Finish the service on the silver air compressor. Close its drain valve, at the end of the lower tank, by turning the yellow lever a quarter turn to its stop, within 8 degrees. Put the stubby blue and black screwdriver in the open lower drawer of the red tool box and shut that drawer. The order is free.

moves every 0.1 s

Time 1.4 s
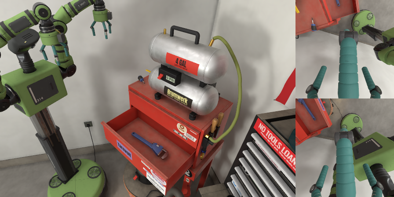C537 R390600465500600500446500416102e336573432 L436592532500600500446500416102e380571512

L500500500500500500460
L503503500499499499460
L509507501499496499460e507503494
L520516503497492497460e513504492
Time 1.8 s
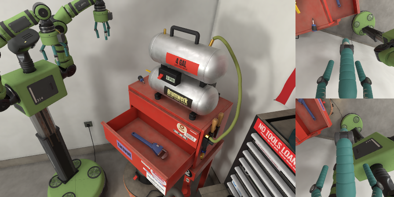C537 R390600465500600500446500416102e336573432 L438593533501600499447500415052e380571511

L533526506496487495460
L544535507494483493460
L551540509493480492462
L553542509492478491500
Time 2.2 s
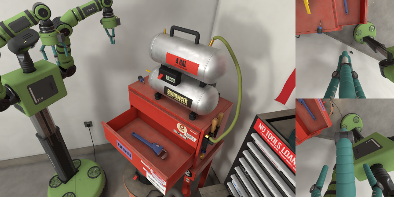C537 R390600465500600500445500416102e336573432 L451604535509599494464498407002e387573509

L553542509492478490500
L553542509492478490500e530512495
L553541509492478490500e531514496
L553541509493478490500e531515498
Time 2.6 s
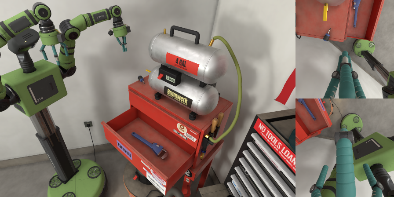C537 R390600465500600500446500416102e336573432 L468618538521597489487491401002e397576509

L554542509493477490500e529515501
L554542509493478490500
L554542510492478491500
L552541510492478491500
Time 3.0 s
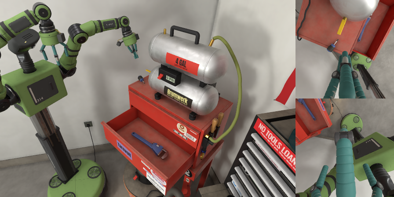C537 R390600465500600500446500416102e336573432 L486631541534593488511483402002e407582509

L551540510492479491500
L544534508494482491500
L533526505495486493500
L521515503
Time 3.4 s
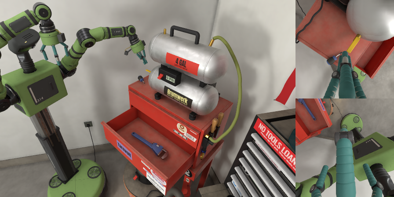C537 R391600465500600500446500416102e336573432 L500642544544589489528475407002e416588511

hold
L503501500
L500500499500499499500
hold
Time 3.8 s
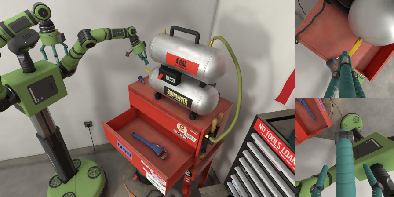C537 R390600465500600500445500416102e336573432 L501643544546588489529474408002e417589511

hold
hold
L506508499
L512515498
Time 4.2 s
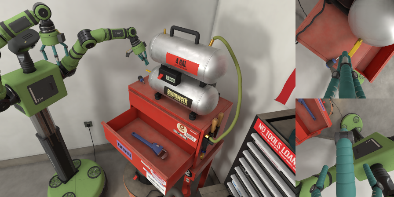C537 R390600465500600500445500416102e336573432 L502644544546588490530474408002e417589511

L518525497e515512505
L519530495
L512528494
L502522493
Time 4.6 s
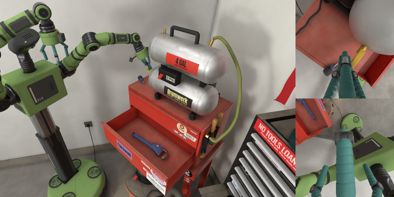C537 R391600465500600500446500416102e336573432 L507653542546588489530474408002e422593512

L490512491
L482505487
L479501482
L481500479
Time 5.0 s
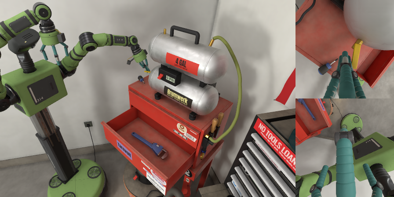C537 R390600465500600500445500416102e336573432 L502655538546588490530474408002e419592507

L486499476
L491500476
L496500477
L498500481
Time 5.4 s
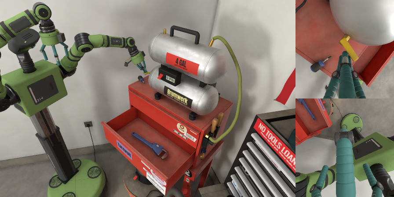C537 R390600465500600500446500416102e336573432 L499655531546588490530474408002e415591501

L500500487
hold
hold
hold
hold
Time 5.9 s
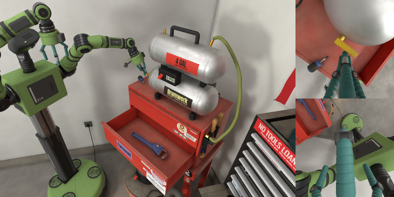C537 R390600465500600500446500416102e336573432 L499655529546588490530474408002e414592499

hold
L496499503e497495505
L491499510500500501500
L483502523501501504500
L479507535503501508540
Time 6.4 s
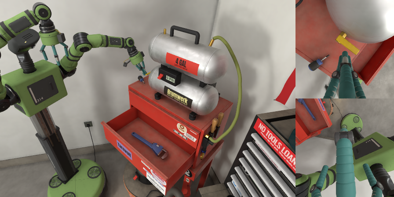C537 R390600465500600500445500416102e336573432 L497655531545589490530474408002e413590501

L481514543505501513540
L486520545507501518540
L491525544508501521540
L494526543509501522531
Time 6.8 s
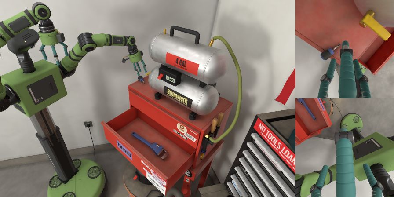C537 R390600465500600500446500416102e336573432 L491660545529596495532485406057e420593507

L494526542509501522500
L493524540508501520500
L493519533506501516500
L495514525505501512500
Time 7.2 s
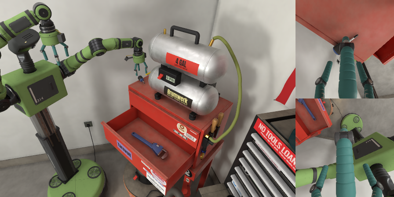C537 R391600465500600500445500416102e336573432 L489669558506600503532501405072e430603514

L497508514
Le504503507
hold
L500500499500500500500
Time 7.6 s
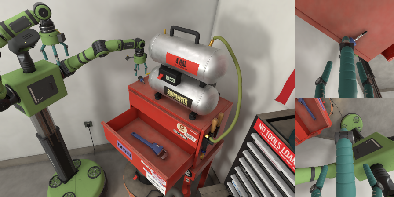C537 R390600465500600500446500416102e336573432 L488671562500600506531506405072e432606517

hold
hold
L500508501
L500517501
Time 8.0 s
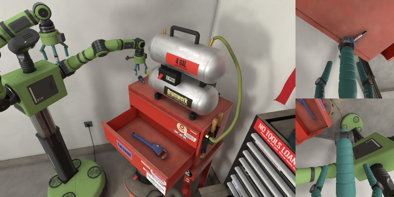C537 R390600465500600500446500416102e336573432 L488671562500600506531505405072e432606518

L500528501
L501532500
L500530500
L500525501
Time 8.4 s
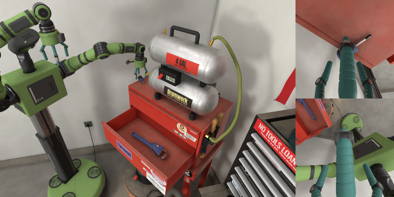C537 R390600465500600500446500416102e336573432 L488680562500600506531505405072e434609517

L500515501
hold
L500502500
L500500500500500500460
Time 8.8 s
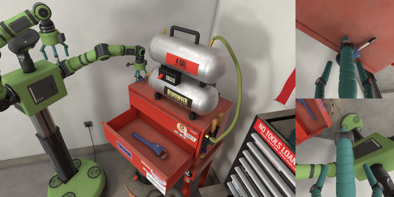C537 R390600465500600500446500416102e336573432 L488684562500600506531505405072e435611517

L500500500500500500460
L500500500500500500460
L500500500500500500460
L500500500500500500490
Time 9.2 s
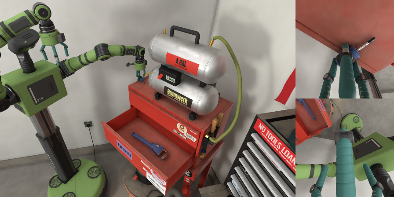C537 R390600465500600500446500416102e336573432 L488684562500600506531505405038e435611517

L500500500500500500490
L500498500500500500490
L500489500
L500478500
L500469500
L499467500e493486504
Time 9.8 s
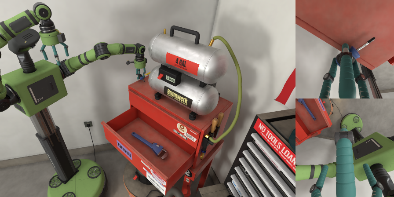C537 R390600465500600500446500416102e336573432 L489679562500600506531505405038e434609517

L499476500
hold
hold
hold
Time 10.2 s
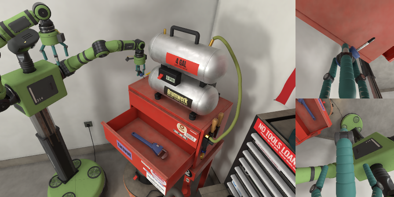C537 R390600465500600500446500416102e336573432 L488673562500600506531505405038e433607518

L501500500
hold
L499499496
L496499489500501500500
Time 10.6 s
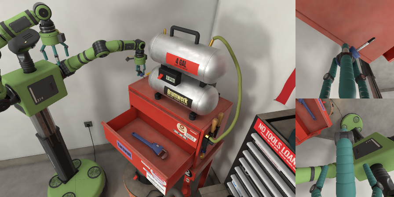C537 R390600465500600500445500416102e336573432 L488673562500600506531505405038e433607518

L493499475499502501500
L489500458498504502500
L485500443497505503500e483490463
L482500434497506503500e479489459
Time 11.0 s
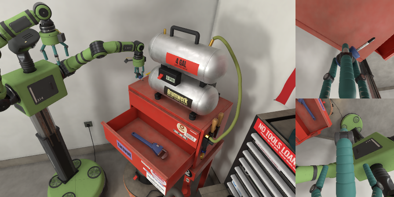C537 R390600465500600500446500416102e336573432 L486673551499600504528504404038e430605509

L481499431497506503500
L481499430496506503500
L481501431496506503500
L481505432496506503500e476498464
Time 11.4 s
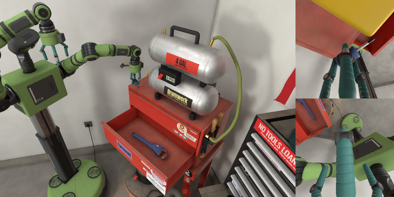C537 R390600465500600500446500416102e336573432 L480673529496600501522502402038e422602495

L481512434497506503500e477502465
L481520436498506502500e478505466
L482530440499506501500e480512466
L483539445499505500500e482516468
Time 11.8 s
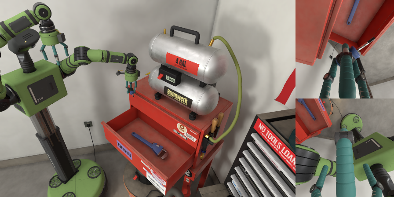C537 R390600465500600500446500416102e336573432 L474678507494600499515500401038e415604484

L484548453500505499500e486521471
L486555461501504499500e490523475
L488561469502504498500e495522481
L489564475503503497500e499522485
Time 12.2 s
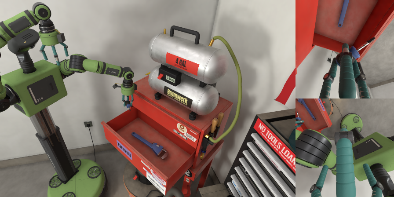C537 R390600465500600500446500416102e336573432 L469695493494600500510501400038e411611475

L490566479503503496500e501524487
L491566481503503496500e504527489
L491567483502503497500e506533490
L493568485502503497500e508537492
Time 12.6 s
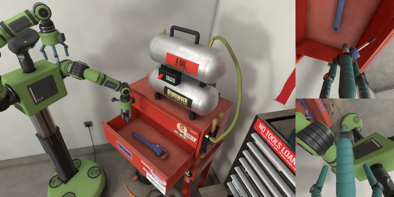C537 R390600465500600500446500416102e336573432 L466717486498600504506504400038e412619471

L495569489502502497500e510542494
L497570493
L498570498
L499570501e512555502
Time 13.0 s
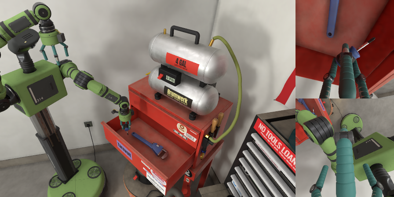C537 R390600465500600500446500416102e336573432 L465740483500600506505506400038e416634470

L500568503e509558505
L501565504e504560506
L501556504e500553507
L501543503e499543507
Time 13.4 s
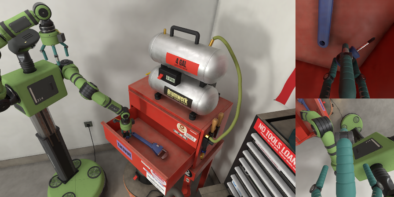C537 R390600465500600500446500416102e336573432 L465762484500600506505506400038e418653471

L500531502
L500522501
L500516501500500499523
hold
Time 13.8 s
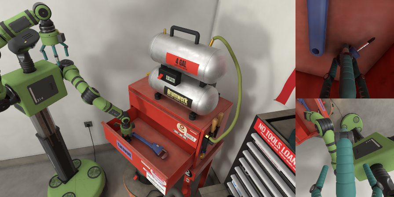C537 R390600465500600500445500416102e336573432 L465771485501600505505505400039e418662474

hold
L500501500
hold
hold
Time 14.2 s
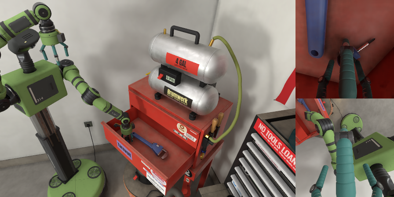C537 R390600465500600500446500416102e336573432 L465772485501600506505506400061e418663474

hold
hold
L500491499
L500480499
L501461496499501501500
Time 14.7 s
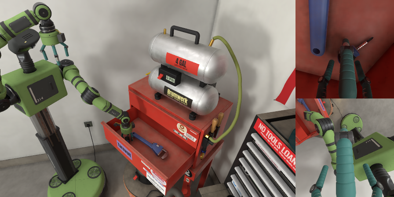C537 R390600465500600500446500416102e336573432 L465768485501600505505505400061e418661473

L502447492498502502500
L506436486497504503500
L508431481496505505500
L510430478495507506500e500456498
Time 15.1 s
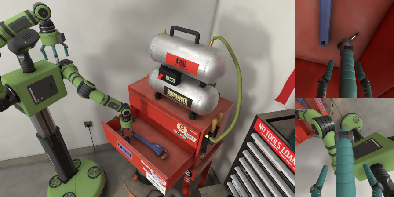C537 R390600465500600500446500416102e336573432 L467748480498600502500502400061e416648469

L511430476494507507500e502459502
L507433471493509508500e500462503
L502438464492510509460e500468504
L492450454490512511460
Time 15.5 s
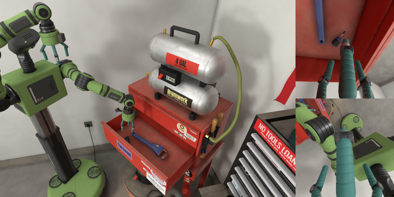C537 R390600465500600500445500416102e336573432 L469727471490599494490493401057e415635469

L482463445489514513460
L471479439488515514460
L466491437487516514475
L466503442488514513500
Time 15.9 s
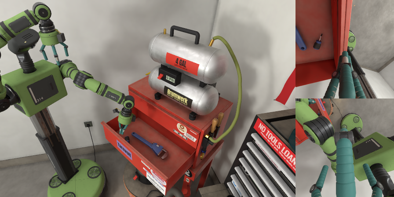C537 R390600465500600500446500416102e336573432 L460719451473595485476478405002e415632469

L471513451489512511500e502525497
L481525466492509508500e507532501
Re500499500 L490535480494506506500e507540503
L498537493497503503500
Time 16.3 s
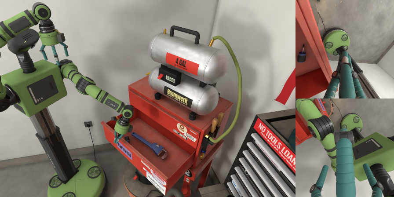C537 R390600465500600500445500416102e336573432 L454727440462590480469467411002e416641469

L501532500
L503521502
hold
hold
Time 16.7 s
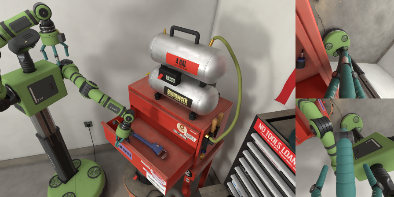C537 R390600465500600500445500416102e336573432 L455734440462590479469466411002e418649471

hold
hold
L500500500
L503500502
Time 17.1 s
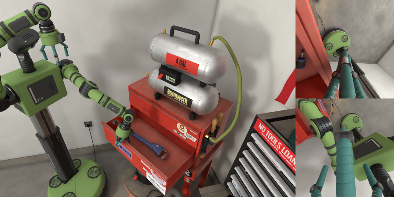C537 R390600465500600500445500416102e336573432 L455734440462590479469467411002e418649471

L507500507
L513500513501500499500e504506505
L517500518502500496500
L522501522504500491500
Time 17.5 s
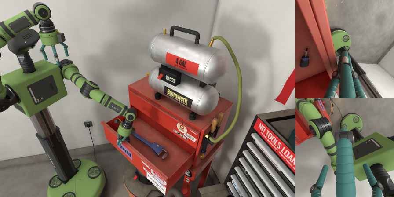C537 R390600465500600500445500416102e336573432 L458734443464591480468468411002e419650472

L529502529508500485500
L535503534510500481500
L538503537512500478500
L539503538512500478500
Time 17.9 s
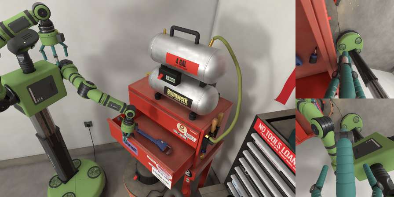C537 R390600465500600500446500416102e336574432 L468735453483598490463484408002e417648470

L538503538512500477500e491495491
L538503537512500478500e495491496
L537503537512500478500e497488498
L536503536511500478500e500490499
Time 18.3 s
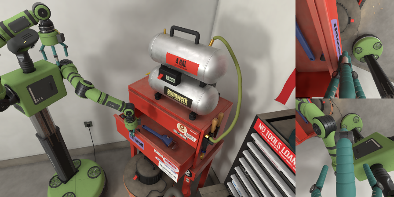C537 R390600465500600500446500416102e336573432 L480736465508600504462506408002e414646468

L536503536511500478500e499495499
L536502536511500478500e499499499
L536502536512500478500e498505499
L536501535511499478500e500510500
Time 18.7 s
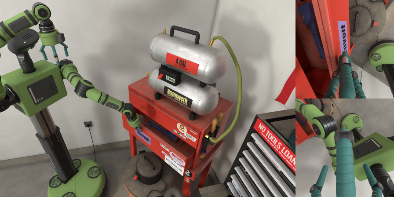C537 R390600465500600500445500416102e336573432 L491737476532593516466527410002e414645467

L536501535511500478500e501515501
L533500532510500480500e502517502
L529499528508500484500
L524499523506500489500
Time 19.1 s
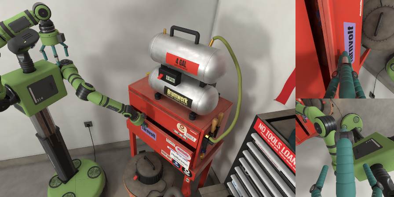C537 R390600465500600500445500416102e336573432 L501737486550583526474543414002e414650468

L519498519
L516498515
L514498513e506508507
L511498510500500499500e505508505
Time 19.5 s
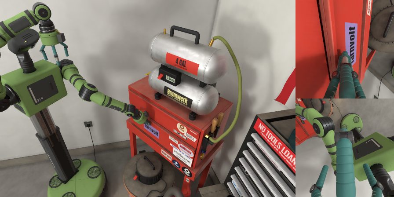C537 R390600465500600500445500416102e336573432 L506737491553580528475546414002e417653470

L507498506e501506502
Le501500501
hold
hold
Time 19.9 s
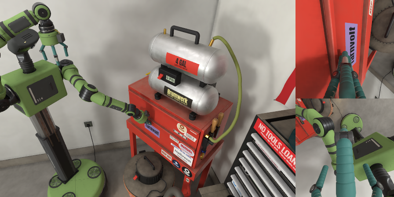C537 R390600465500600500445500416102e336573432 L507737491553580527475546415002e417655471

hold
L497497497
L491496491
L481494482498501504500
L472493474497502509540e491475490
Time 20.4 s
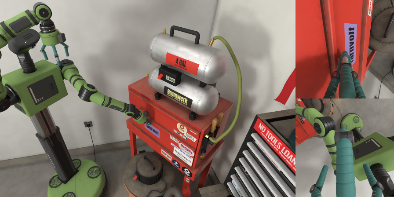C537 R391600465500600500446500416102e336573432 L505736490553580527475545414002e415653469

L470492473495504515540e502465498
L474492476493506518540e509464506
L479493480492507520540e515469512
L482494482491507521540e515478513
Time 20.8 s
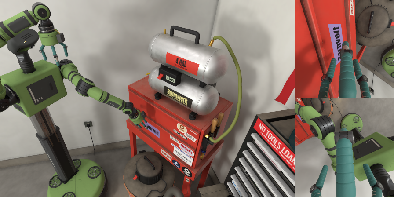C537 R390600465500600500445501416102e336574432 L496733482540590519464535413057e416642469

L482493483491507522540e514485513
L482492483491507522522e512492512
L480492482491507522500e513498512
L481491482492507521500e513502512
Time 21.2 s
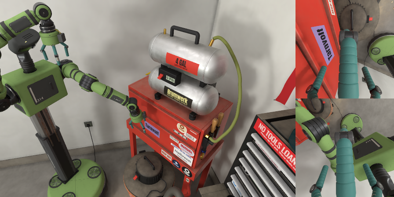C537 R390600465500600500446500416102e336573432 L490731476518598507451516414102e420638473

L484492485493506518500e511505510
L488494489494505514500e508505508
L493497494496503509500
L496499497
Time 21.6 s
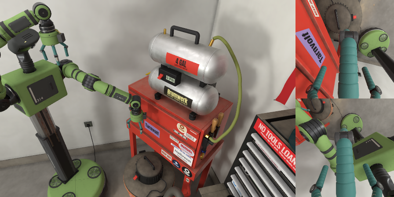C537 R390600465500600500445500416102e336573432 L486729472501600500444500417102e423640476

hold
hold
hold
hold
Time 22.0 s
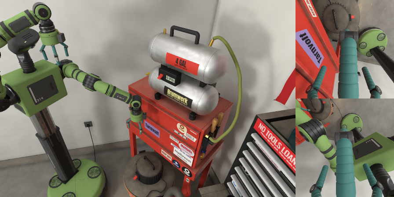C537 R390600465500600500446500416102e336573432 L485729471500600499444499417102e424640476

hold
hold
hold
hold
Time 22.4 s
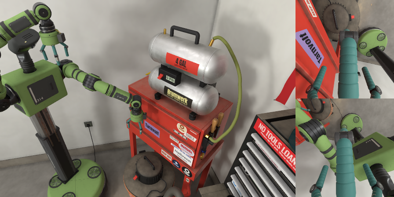C537 R390600465500600500446500416102e336573432 L486729472500600499444499417102e424640476

hold
hold
hold
hold
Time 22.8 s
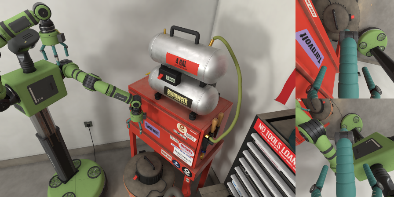C537 R390600465500600500446500416102e336573432 L485729472500600499444499417102e424640476

hold
